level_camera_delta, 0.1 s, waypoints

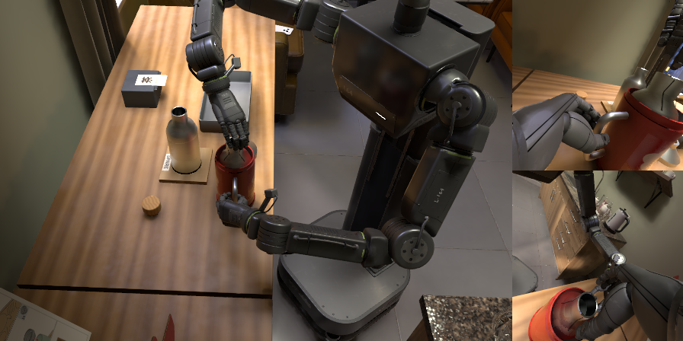R -39 717 768, 0 100 0, 56 0 -83, 69, tips 13 -2 104, 18 80 106, 3 80 106, -11 81 102, -23 78 91. L -41 852 680, 2 50 87, 100 0 -2, 12, tips 13 -27 104, 18 -52 105, 3 -51 105, -11 -52 102, -23 -54 91. Base. Camera 964, 1 74 67, 100 -2 0

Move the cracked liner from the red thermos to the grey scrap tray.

R500503500500499500498t500502500i500498500m500498500r500497500l500499500 L500500500500500500499t500500500i500500500m500500500r500500500l499501500 B500500500
